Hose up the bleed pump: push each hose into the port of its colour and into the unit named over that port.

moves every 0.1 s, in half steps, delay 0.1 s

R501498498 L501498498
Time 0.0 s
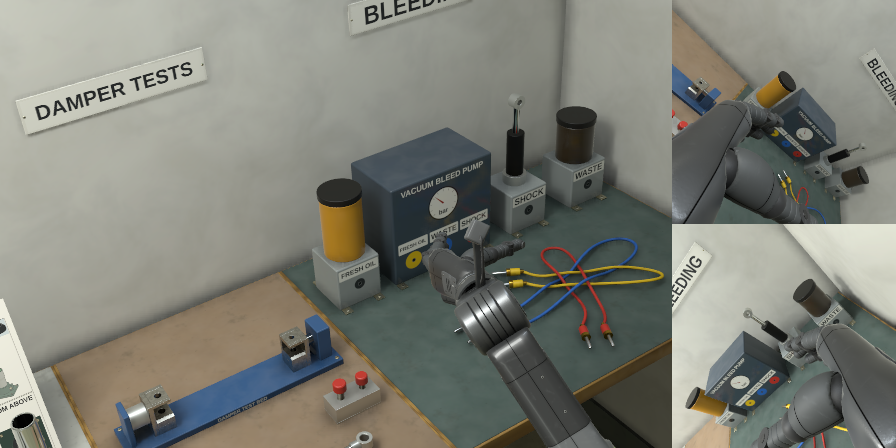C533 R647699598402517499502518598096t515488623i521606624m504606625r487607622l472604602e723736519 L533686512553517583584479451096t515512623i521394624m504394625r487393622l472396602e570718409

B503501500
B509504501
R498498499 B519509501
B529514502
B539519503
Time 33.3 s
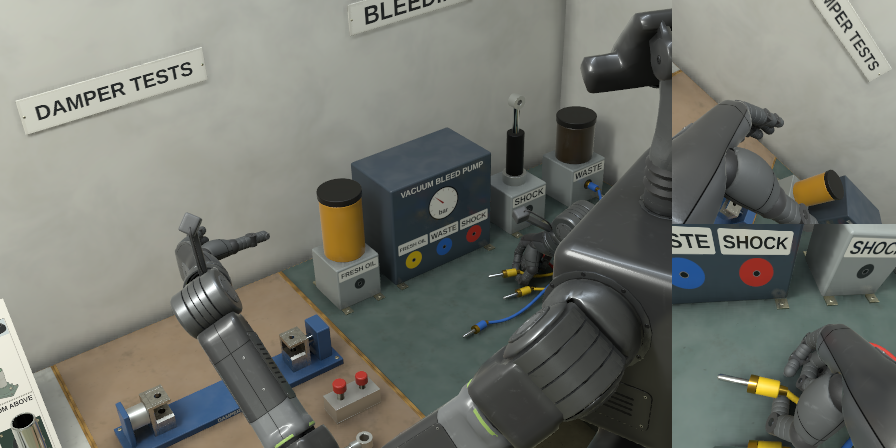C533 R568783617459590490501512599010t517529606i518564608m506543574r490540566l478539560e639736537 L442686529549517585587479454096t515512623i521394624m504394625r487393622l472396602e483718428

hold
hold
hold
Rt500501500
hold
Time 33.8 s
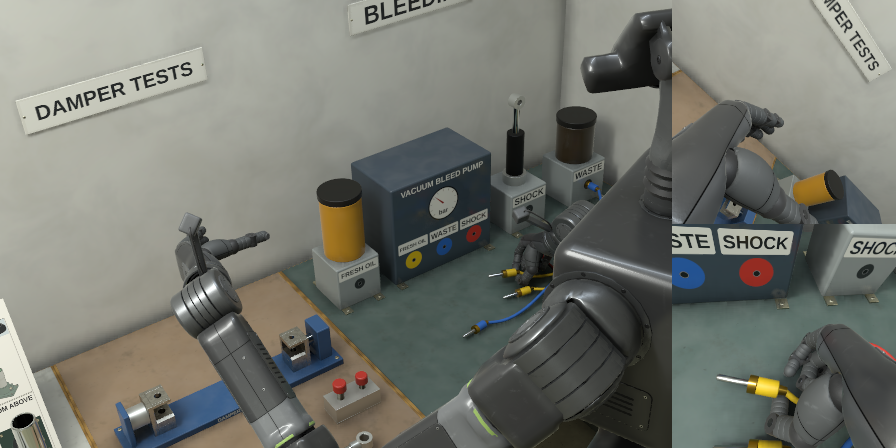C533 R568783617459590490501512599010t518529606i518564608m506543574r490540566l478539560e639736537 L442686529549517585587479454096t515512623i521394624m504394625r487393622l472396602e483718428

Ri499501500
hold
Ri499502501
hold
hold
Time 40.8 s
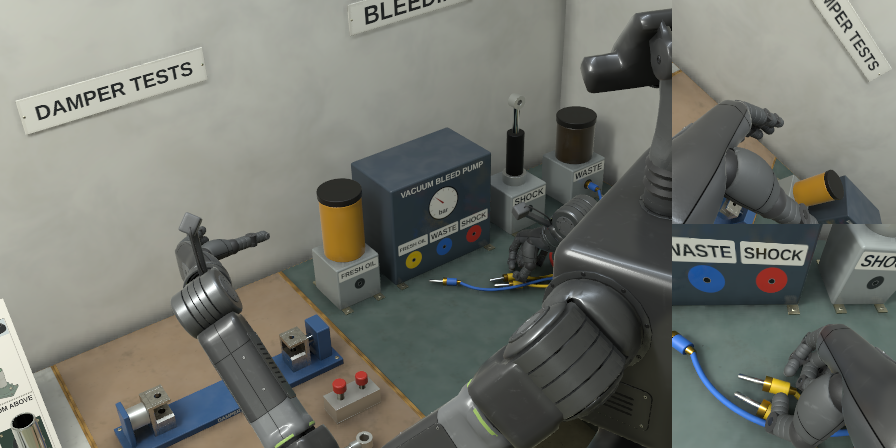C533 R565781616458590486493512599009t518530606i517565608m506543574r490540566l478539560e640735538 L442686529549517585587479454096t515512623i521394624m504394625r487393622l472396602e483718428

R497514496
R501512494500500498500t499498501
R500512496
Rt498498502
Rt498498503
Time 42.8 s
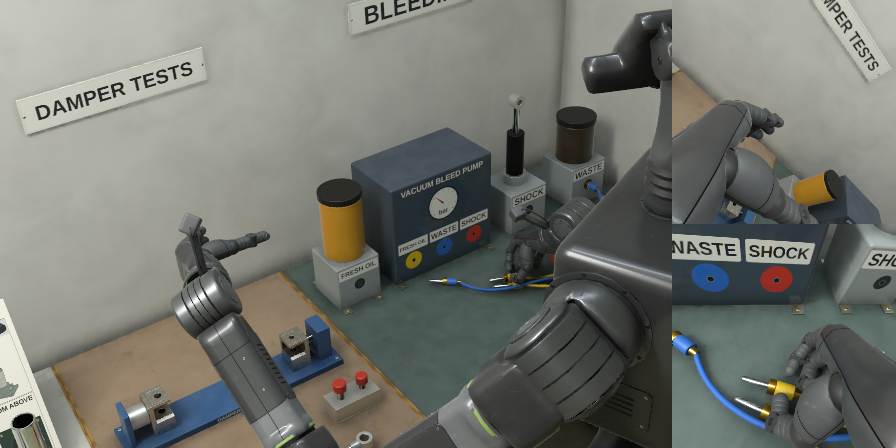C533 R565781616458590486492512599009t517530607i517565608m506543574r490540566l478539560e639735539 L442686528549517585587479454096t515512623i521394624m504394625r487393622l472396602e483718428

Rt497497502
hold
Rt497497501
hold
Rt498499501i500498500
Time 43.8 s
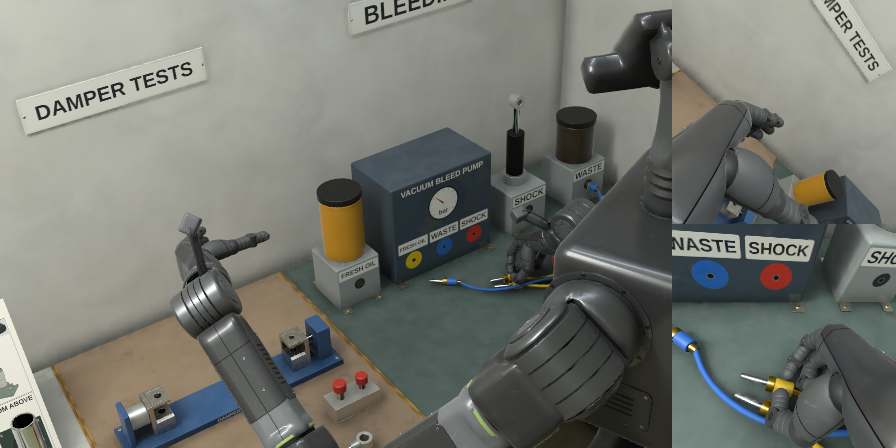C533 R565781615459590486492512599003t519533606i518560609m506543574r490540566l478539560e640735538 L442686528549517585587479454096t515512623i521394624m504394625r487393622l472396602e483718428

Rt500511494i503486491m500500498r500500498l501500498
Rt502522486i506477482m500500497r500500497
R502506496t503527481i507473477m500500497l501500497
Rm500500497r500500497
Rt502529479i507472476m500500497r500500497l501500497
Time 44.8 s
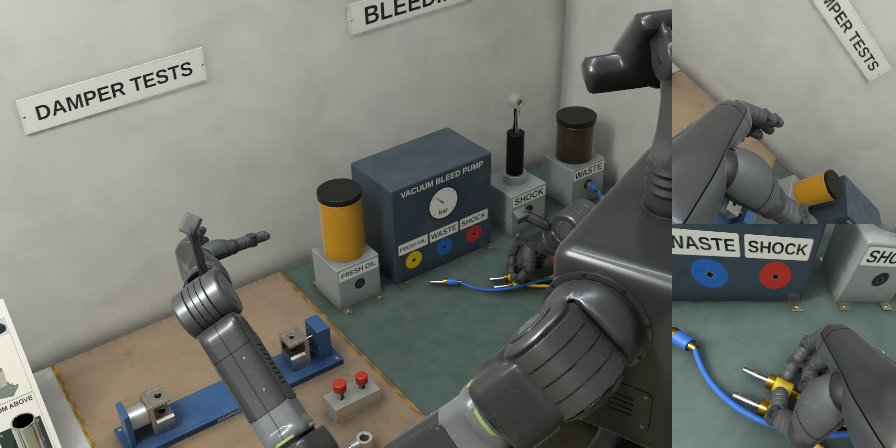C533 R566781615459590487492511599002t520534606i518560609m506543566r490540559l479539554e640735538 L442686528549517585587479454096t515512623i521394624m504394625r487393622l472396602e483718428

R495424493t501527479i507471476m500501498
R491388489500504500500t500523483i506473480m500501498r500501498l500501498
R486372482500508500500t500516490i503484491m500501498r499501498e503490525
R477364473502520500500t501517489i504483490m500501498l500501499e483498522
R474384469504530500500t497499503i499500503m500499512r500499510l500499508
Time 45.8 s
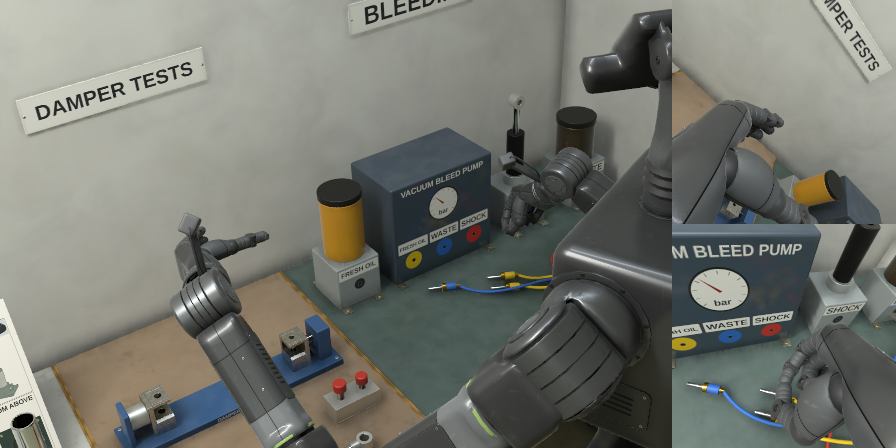C533 R560748610457590495508510599000t518541606i520551607m507544570r490541562l479540556e636735543 L442686529549517585587479454096t515512623i521394624m504394625r487393622l472396602e483718428

R500496498t503518486i504483487m500500497r500500497l500500498
Rt502514489i503487490m500500497l500500498
Rt501509493i502491494m500500497r500500497l500500498
Rt500504496i501496497m500500497r500501497l500501498
Rt500499499i501501500m500500497l500501498
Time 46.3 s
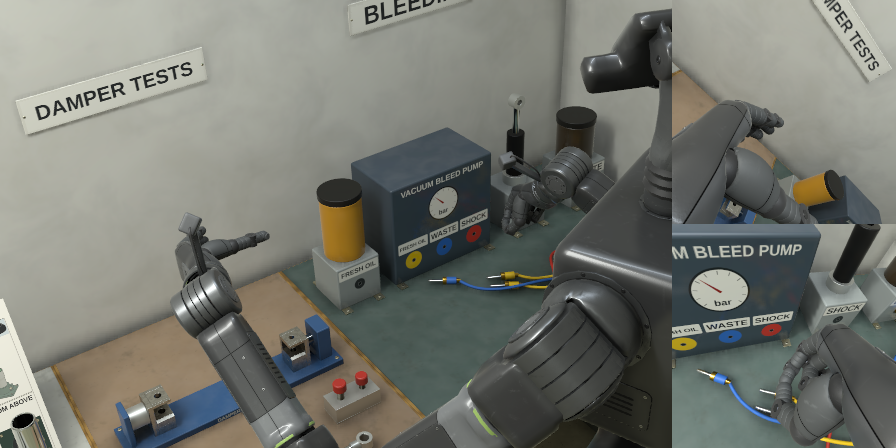C533 R560748610457590495508510599000t518541606i519551607m507544566r490541558l479541553e636735543 L442686529549517585587479454096t515512623i521394624m504394625r487393622l472396602e483718428

Ri500502500m500500497r500501498l500501498
Rt500499499m500501499r499501500l500500499
Rm500501502r500501501l500500501
Rt502512492i503489492m500500504r500500503l501499503
Rt503522484i505480484m500500502r500500502l501499502
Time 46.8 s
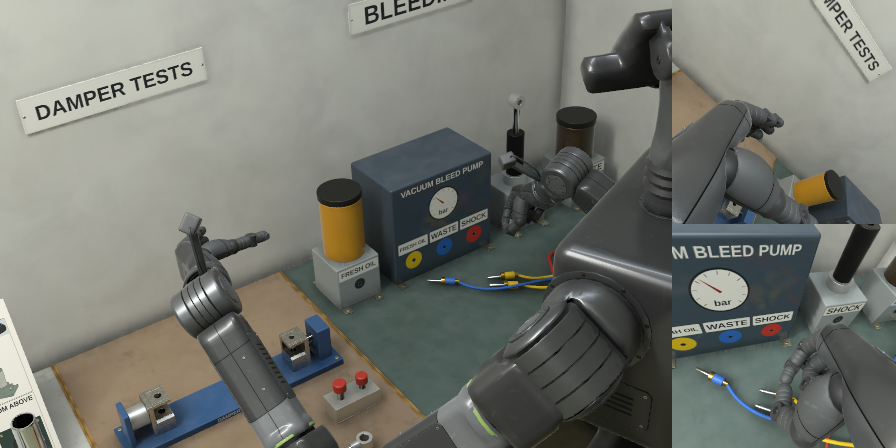C533 R560748610457590495508510599000t518539604i519552606m507544565r490542558l478541552e636735543 L442686529549517585587479454096t515512623i521394624m504394625r487393622l472396602e483718428

Rt505526479i507478479m500500499r500500499l501500500
Rt504522482i506481484m500500497r500501497l500501498
Rt503518486i505485488m500500497
Rt502513490i504488491m500500497r500501497l500501498
Rt501509493i503492495m500500497l500501498
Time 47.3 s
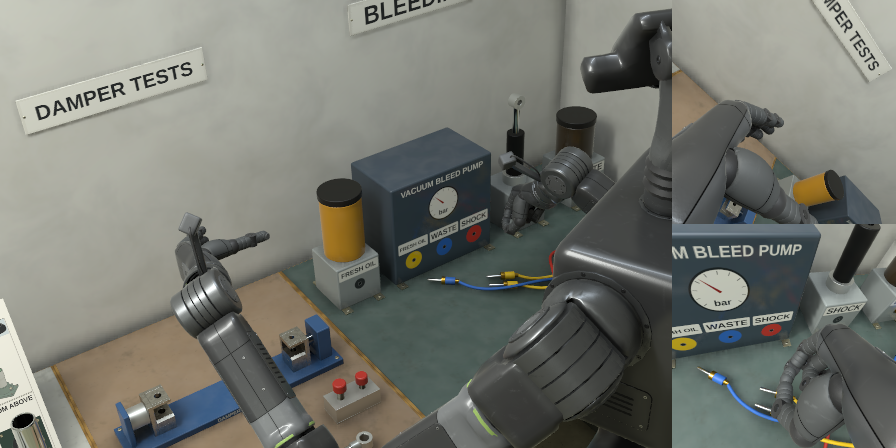C533 R560748610457590495508510599000t518541604i519551605m507544563r490543556l478542551e636735543 L442686529549517585587479454096t515512623i521394624m504394625r487393622l472396602e483718428

Rt501504496i502496498m500501497r499501498
Rt500499499i501501500m500501497r499501498l500501498
Rt499497501i500503502m500501500l500500499
Rt499498501i499503502m500500503r500499502l500499502
Rm500499505r500499504l501498504
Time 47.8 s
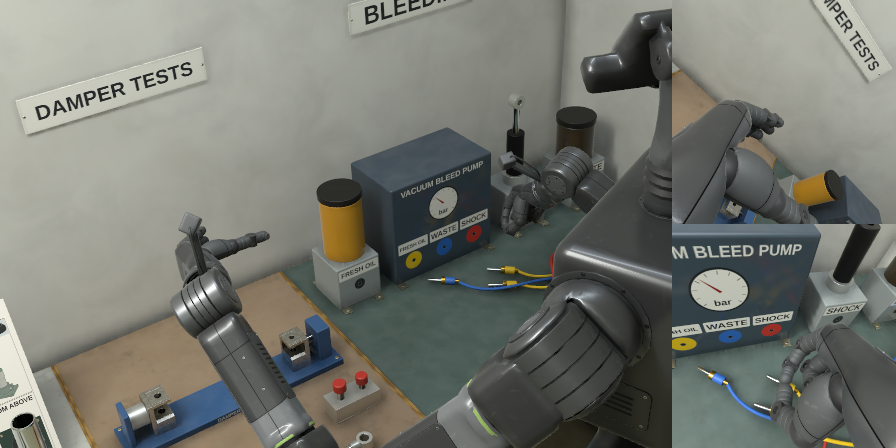C533 R560748610457590495508510599000t517538605i520553607m507545561r490543554l478542550e636735543 L442686529549517585587479454096t515512623i521394624m504394625r487393622l472396602e483718428

Rt502512493i502489493m500499506r500498505l501498504
Rt504523483i505479482m500499503l501499502
Rt505525479i506478479m499500500r500500499l501500500
Rt504521484i505482484m500500497l500501498
Rt503517488i504485488r500501497
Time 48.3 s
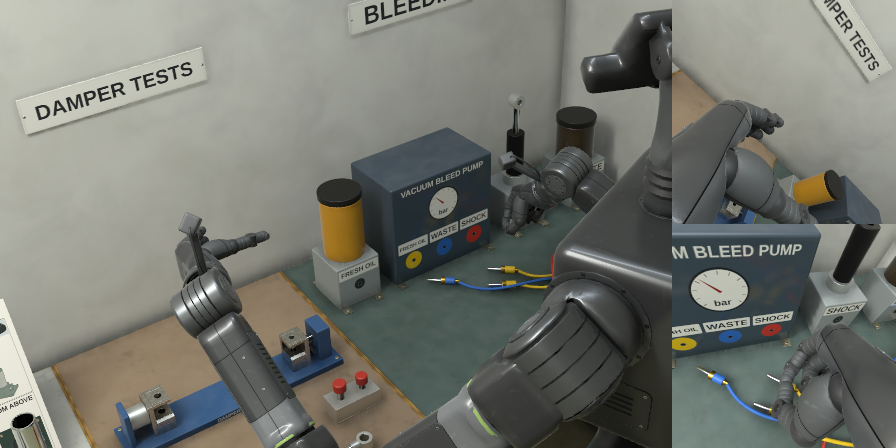C533 R560748610457590495508510599000t518542603i519551606m506544565r490542558l479541552e636735543 L442686529549517585587479454096t515512623i521394624m504394625r487393622l472396602e483718428

Rt503512491i504488491m500500497l500501498
Rt502508494i503492494m500501497r500501498l500501498
Rt501503497i502496497r500501498
Rt500499500i501501500m500501497r500501498l500501498
Rt500496501i501503502m500501500r500501499l500501499
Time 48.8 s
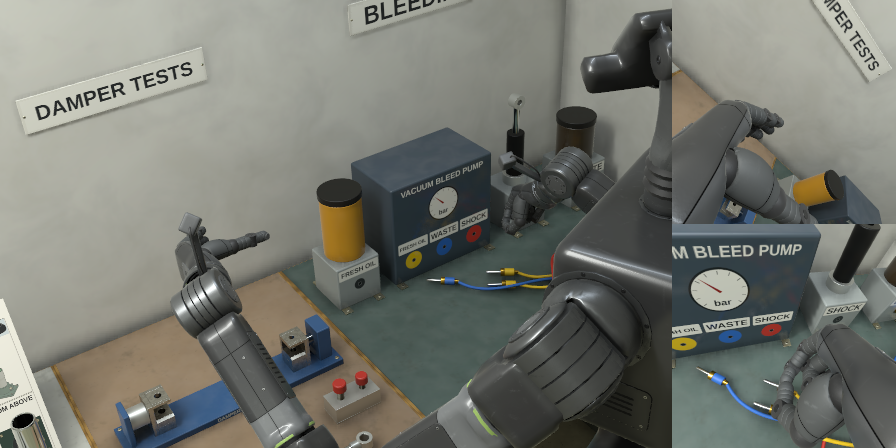C533 R560748610457590495508510599000t518541603i521552606m507545560r490543555l478542549e636735543 L442686529549517585587479454096t515512623i521394624m504394625r487393622l472396602e483718428

Ri499503502m500500503r500500502l501499502
Rm500499506r500499504l501498504
Rt502512493i502489492m500498506r500498505l501498504
Rt504523484i505479482m500499503r500499502
Rt505525480i507478479m500500499r500500499l501500500
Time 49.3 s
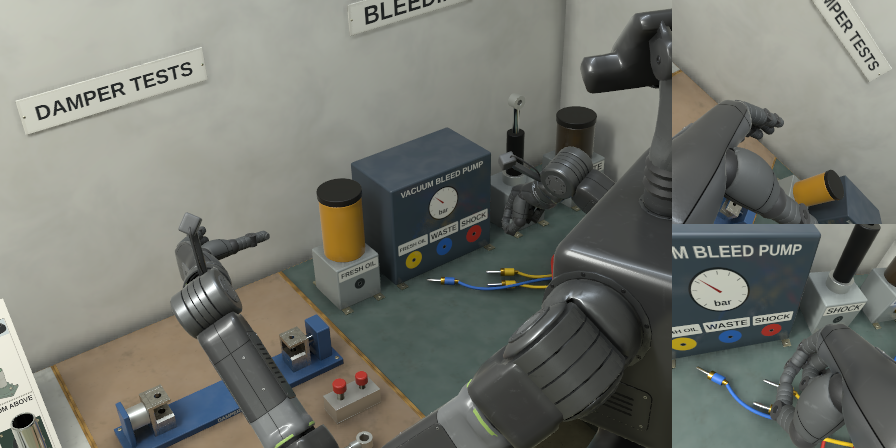C533 R560748610457590495508510599000t518541603i519551605m507544566r490542559l478541553e636735543 L442686529549517585587479454096t515512623i521394624m504394625r487393622l472396602e483718428

Rt504521485i506481485m500500497r500501497l500501498
Rt499497503i500503503m499500509r500498508l500498506
Rt499497503i500504503l500498507
Rt499495501i500505501m500500508r500499507
Rt500497500i500502500m500500499r500501499l500501500
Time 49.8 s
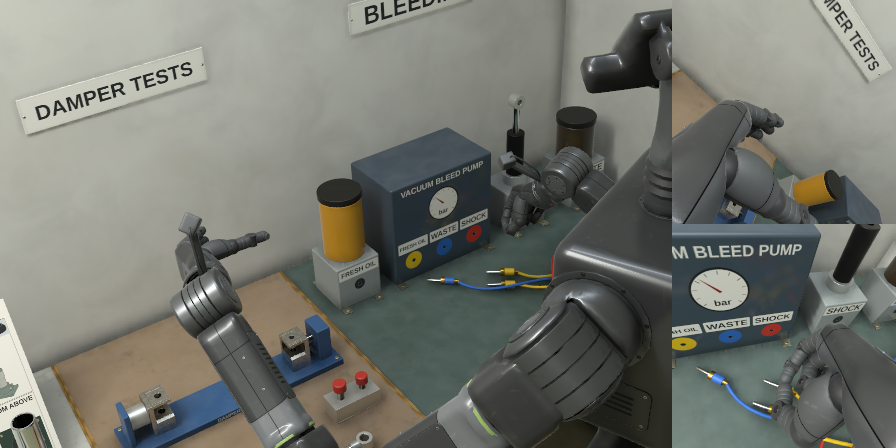C533 R560748610457590495508510599000t517539605i519555608m506544574r490540566l478539559e636735543 L442686529549517585587479454096t515512623i521394624m504394625r487393622l472396602e483718428

Rt502511492i502490492r500500497l501501498
Rt504523484i505480483m500500497r500500497l501500497
Rt505525480i506479480m500500497r500500497l501501498
Rt504519486i505483486m500500497r500500497l501500498
Rt503515489i504486489m500500497r500500497l500500498
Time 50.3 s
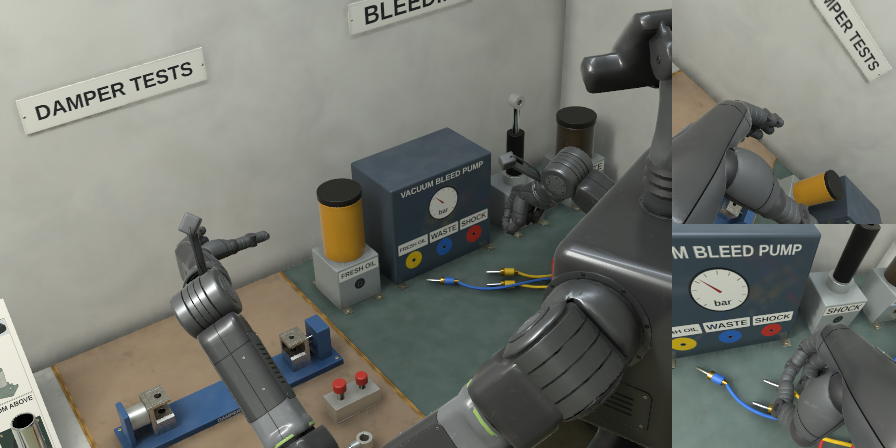C533 R560748610457590495508510599000t518542603i519552605m506543569r490540561l479540555e636735543 L442686529549517585587479454096t515512623i521394624m504394625r487393622l472396602e483718428

Rt502511492i503489492m500500497r500500497l500500498
Rt501507495i501493495m500500497l500500498
Rt500502498i501497498m500500497r500501497l500501498
Rt499497501i499502501m500500497l500501498
Rt499495502i496505503m500500497r499501497l500501498
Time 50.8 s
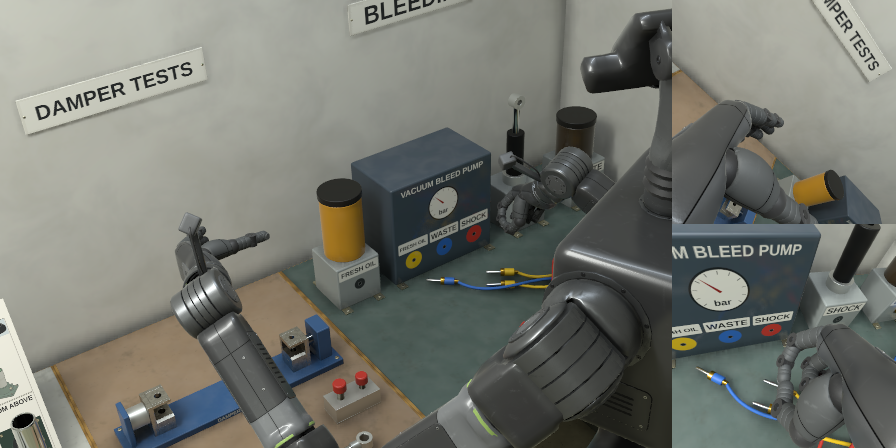C533 R560748610457590495508510599000t518541603i521552605m506543564r491541557l479541552e636735543 L442686529549517585587479454096t515512623i521394624m504394625r487393622l472396602e483718428

Rm500501499r499502499l500501499
Rt500502499i500498499m500501502r499501502l500500501
Rt502516491i503485490m500500504r500500503l500499503
Rt504525482i505477481m500500502r500500502l501499502
Rt504522483i505480483m500501498r500501499l500501499
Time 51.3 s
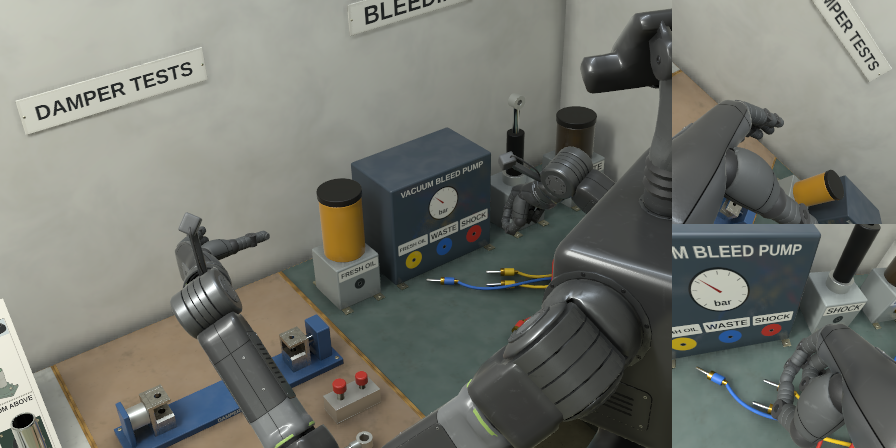C533 R560748610457590495508510599000t517542603i519552605m506544566r490542559l478540553e636735543 L442686529549517585587479454096t515512623i521394624m504394625r487393622l472396602e483718428

Rt504518486i505483486m500500497r500501497l500501498
Rt503514490i504486490m500500497l500501498
Rt502510493i503490493m500501497r500501498l500501498
Rt501506496i502494496m500501497r500501498l500501498
Rt501501499i501498499r500501498
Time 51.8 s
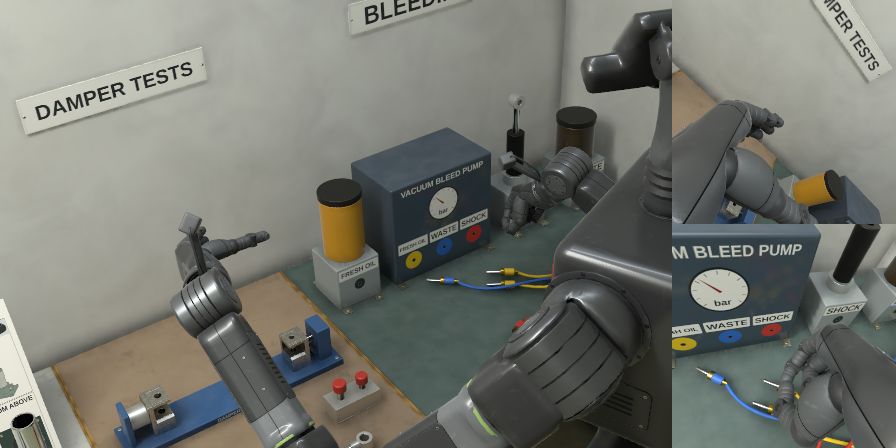C533 R560748610457590495508510599000t518542603i520552606m506545561r490543555l478543550e636735543 L442686529549517585587479454096t515512623i521394624m504394625r487393622l472396602e483718428

Rt500496501i500502501m500501498r500501498l500501498
Rt500495501i498504502m500500501r499500500l501500500
Rm500499504r500499503l501498503
Rt501509495i501491494m500498506r500498505l501498504
Rt503521486i504480485
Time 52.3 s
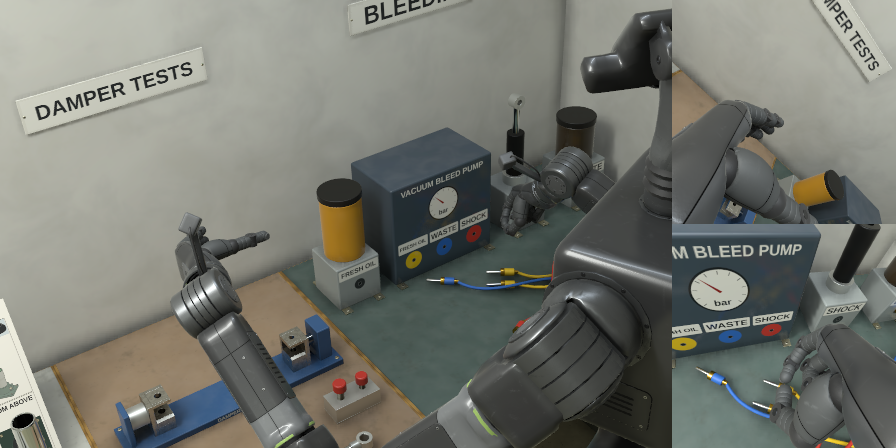C533 R560748610457590495508510599000t518539603i520553606m506544563r490542557l478541552e636735543 L442686529549517585587479454096t515512623i521394624m504394625r487393622l472396602e483718428

Rt505526480i506477480m500500501r500500501
Rt504521485i505481485m500501497r500501497l500501498
Rt503517489i504485489r500501497
Rt502512491i503488491
Rt502508494i503492494m500501497r500501498l500501498
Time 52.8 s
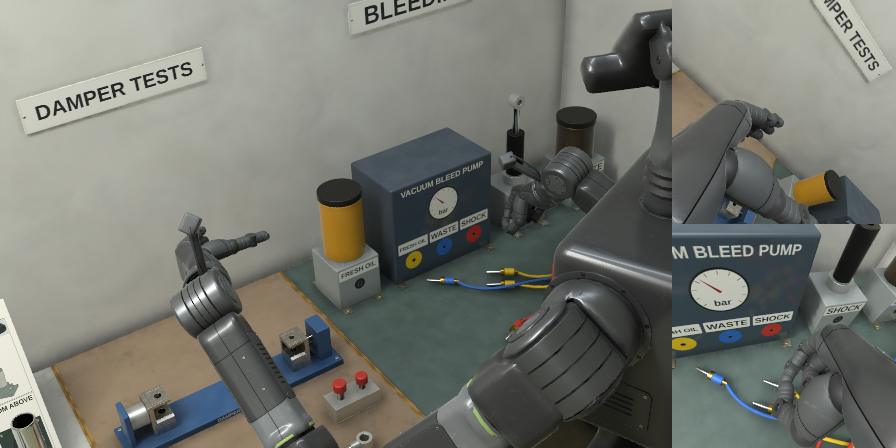C533 R560748610457590495508510599000t518542604i519552606m506545562r490543556l478542551e636735543 L442686529549517585587479454096t515512623i521394624m504394625r487393622l472396602e483718428

Rt501503497i502496497r500501498
Rt500498500i501501500m500501497r500501498l500501498
Rt499496502i500504502m500501500r499501499l500500499
Rt499496502m500499504r500499502l501499502
Rt500503499i500497499m500498506r500498504l501498504
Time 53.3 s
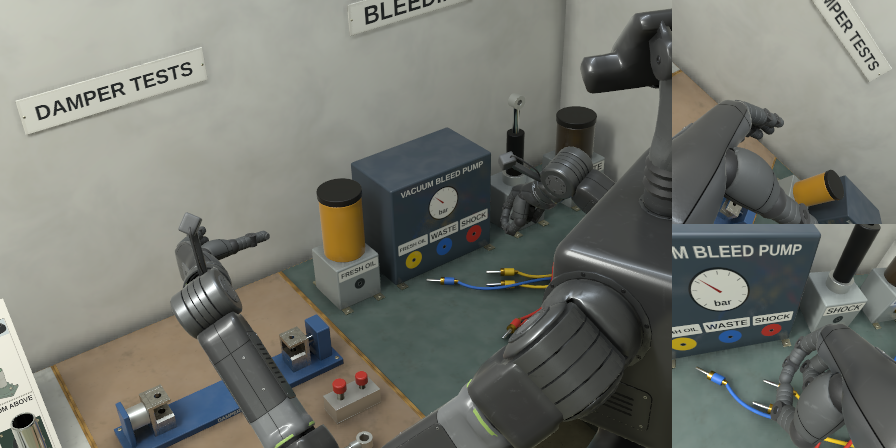C533 R560748610457590495508510599000t517538605i520555607m506546560r490544554l478543549e636735543 L442686529549517585587479454096t515512623i521394624m504394625r487393622l472396602e483718428

Rt503516490i503485489m500498506r500498505l501498504
Rt505525481i506477480m500500503r500500502
Ri505480482m500501498r500501499l500501499
Rt504518486i505483486m500500497r500501497l500501498
Rt503514490i504486490m500500497
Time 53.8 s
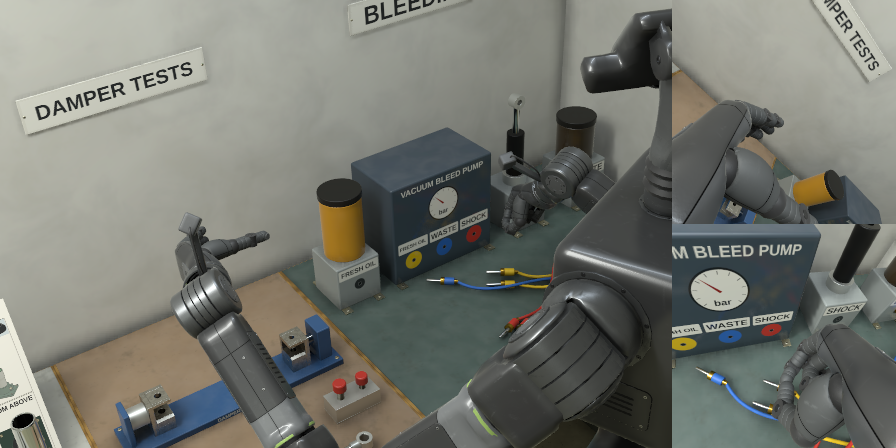C533 R560748610457590495508510599000t517542603i519552605m507545564r490543557l478541552e636735543 L442686529549517585587479454096t515512623i521394624m504394625r487393622l472396602e483718428

Rt502510493i503490493m500501497r500501498l500501498
Rt501505496i502494496m500501497r500501498l500501498
Rt501501499i501499499r499501498
Rt500496501i500503501m500501498r499501498l500501498
Rt499496501i497504502m500500502r500500501l501500501
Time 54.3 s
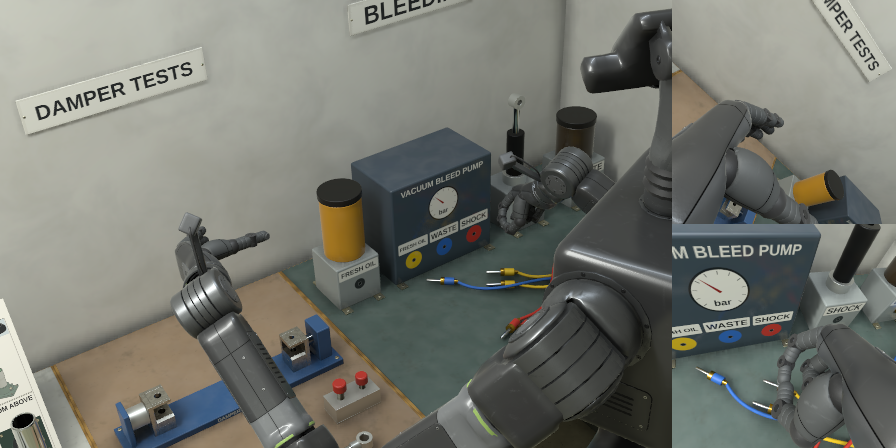C533 R560748610457590495508510599000t518541603i521552606m507546560r490544554l477543549e636735543 L442686529549517585587479454096t515512623i521394624m504394625r487393622l472396602e483718428

Rm500499504r500499503l501498503
Rt501510494i501491494m500498506r500498505l501498505
Rt504521486i504480485
Rt505525481i506478481m500500501r500500501l501500501
Rt504520485i505482485m500500497r500501497l500501498
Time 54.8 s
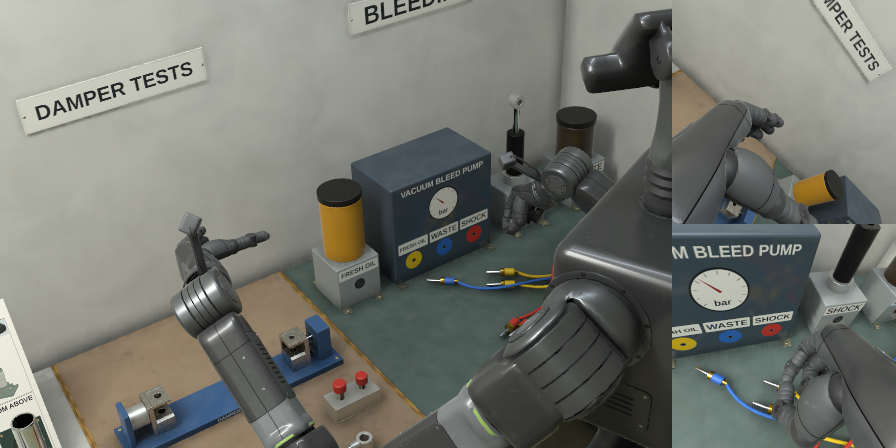C533 R560748610457590495508510599000t517541603i520552605m507544565r490542559l478541553e636735543 L442686529549517585587479454096t515512623i521394624m504394625r487393622l472396602e483718428

Rt503516488i504485488r500501497
Rt503512492i504488492m500500497l500501498
Rt502508495i503492495m500501497r500501498l500501498
Rt501503498i502496498r500501498
Rt501498500i501501500m500501497r500501498l500501498
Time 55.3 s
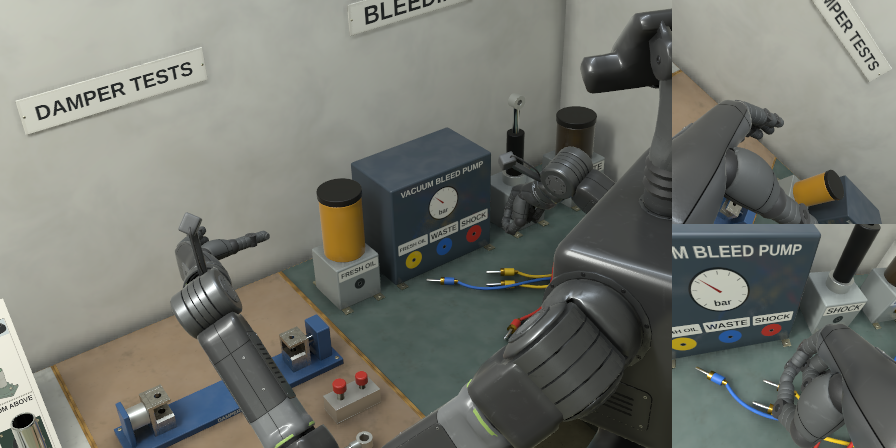C533 R560748610457590495508510599000t517541603i519552606m507545560r490543555l478543550e636735543 L442686529549517585587479454096t515512623i521394624m504394625r487393622l472396602e483718428

Rt500495502i500504502m500501500l500500499
Rm500500504r500499502l501499502
Rt500502499i500498499m500499506r500498504l501498504
Rt502516490i503485490m500499506r500498505l501498504
Rt504525481i505477481m500499503r500500502
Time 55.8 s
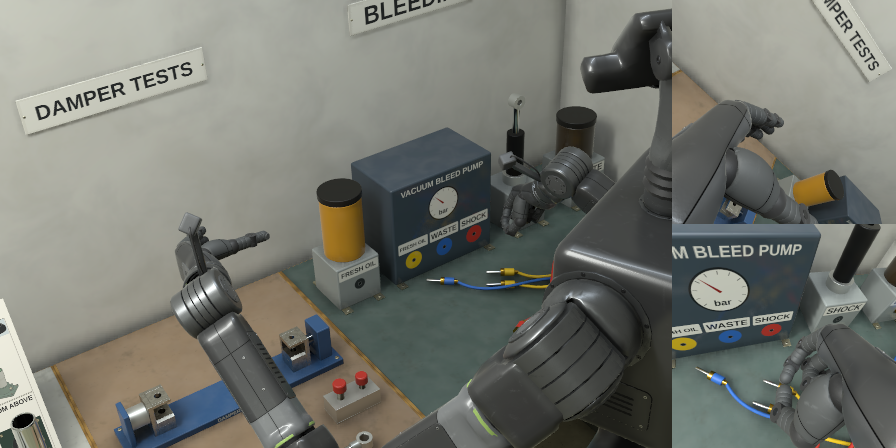C533 R560748610457590495508510599000t518539604i520553606m507545564r490542557l478541552e636735543 L442686529549517585587479454096t515512623i521394624m504394625r487393622l472396602e483718428

Rt504523482i505480482m500500499r500501499l500500499
Rt504519486i505483486m500500497r500501497
Rt503515489i504486489l500501498
Rt502510493i503490493m500500497r499501498l500501498
Rt501506496i502494496r499501498l500501498
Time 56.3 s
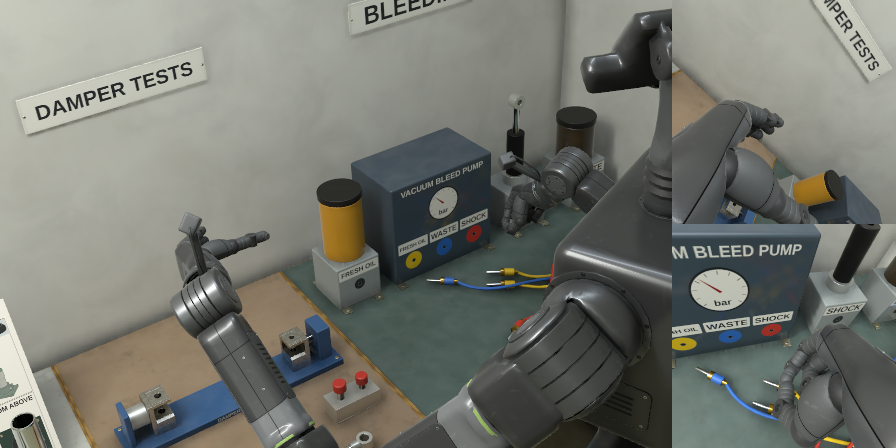C533 R560748610457590495508510599000t517542603i519552606m507544563r490543556l478542550e636735543 L442686529549517585587479454096t515512623i521394624m504394625r487393622l472396602e483718428

Rt501501499i501498499m500501497r500501498l500501498
Rt500496501i500503501m500501497r500501498l500501498
Rt499495501i497504502m500501501r500500501l501500501
Rt500496501m500500504r500499503l501499503
Rt501509495i501492495m500499506r500498505l501498505
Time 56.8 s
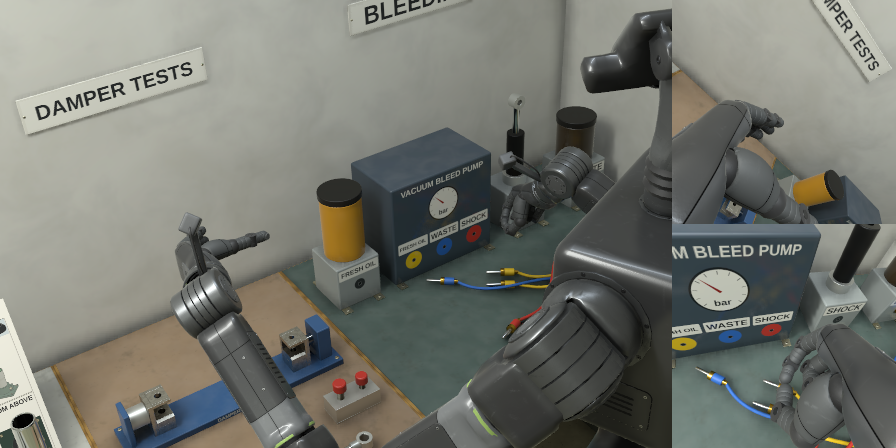C533 R560748610457590495508510599000t517537604i520555607m507545562r490543555l478542550e636735543 L442686529549517585587479454096t515512623i521394624m504394625r487393622l472396602e483718428

Rt503521486i504481485
Rt505526480i504477479m500500501r500500501l501500501
Rt504521485i502482486m500500497r500501497l500501498
Rt504517488i503485488r500501497
Rt504513491i503488491m500500497l500501498
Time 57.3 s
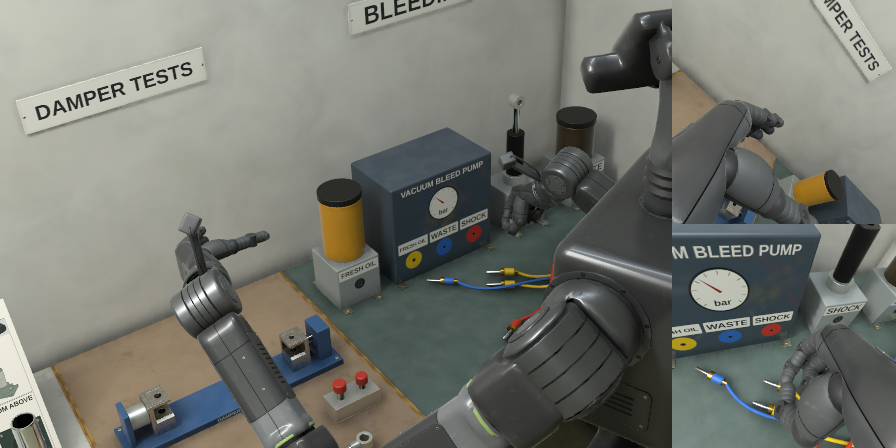C533 R560748610457590495508510599000t516542603i520551606m507545563r490543556l478542551e636735543 L442686529549517585587479454096t515512623i521394624m504394625r487393622l472396602e483718428

Rt504508494i503492494m500501497r500501498l500501498
Rt503504497i502496497r500501498
Rt502499500i501501500m500501497r500501498l500501498
Rt501496501i500504502m500501500r499501499l500500499
Ri499504502m500499503r500499502l501499502
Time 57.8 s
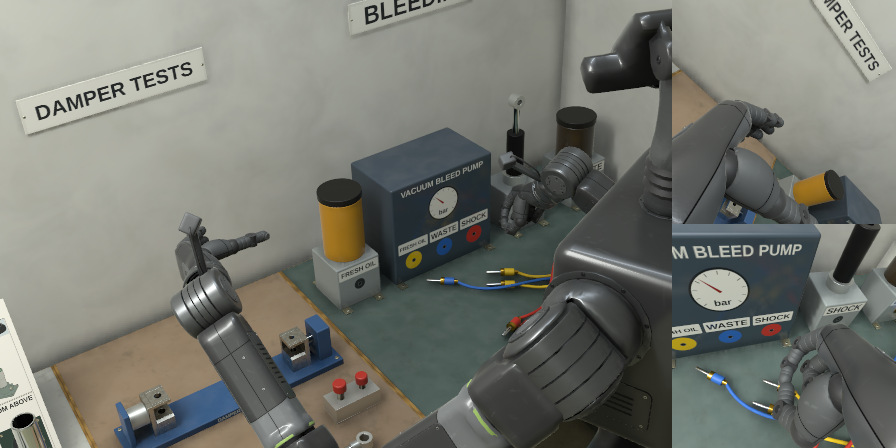C533 R560748610457590495508510599000t517540604i521553606m507546559r490544554l478543549e636735543 L442686529549517585587479454096t515512623i521394624m504394625r487393622l472396602e483718428

Rt501501499i500499499m500498506r500498504l501498504
Rt503514491i503486490m500498506r500498505l501498504
Rt505524482i505478481m500500503r500500502
Rt504523483i505480483m500501499r500501499l500500499
Rt504519487i505483487m500500497r500501497
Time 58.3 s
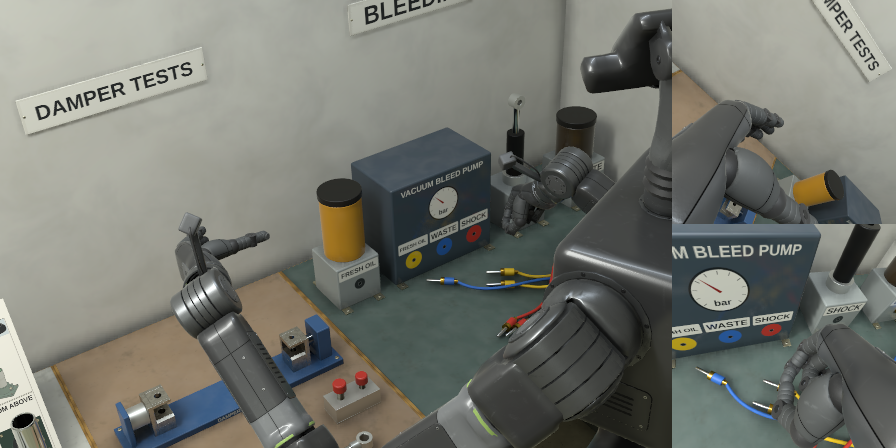C533 R560748610457590495508510599000t517541603i520551605m507544565r490542558l478541553e636735543 L442686529549517585587479454096t515512623i521394624m504394625r487393622l472396602e483718428

Rt503515490i504486490m500500497l500501498
Rt502510492i503490492m500501497r500501498l500501498
Rt501506496i502494496m500501497r500501498l500501498
Rt501501498i502498498r500501498l500501498
Rt500496501i500503502m500501498r499501498l500501498
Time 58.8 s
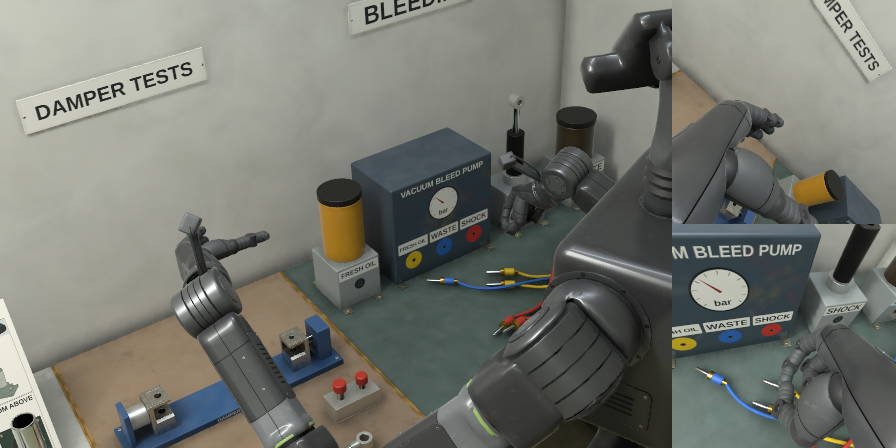C533 R560748610457590495508510599000t518541603i523551605m507545560r490544554l478542549e636735543 L442686529549517585587479454096t515512623i521394624m504394625r487393622l472396602e483718428

Rt499495501i497505502m500500501r499500500l500500501
Ri498503502m500499504r500499503l501499503
Rt501509496i501492495m500498506r500498505l501498505
Rt504521487i504481486
Rt505526480i503477479m500500502r500500501l501500501
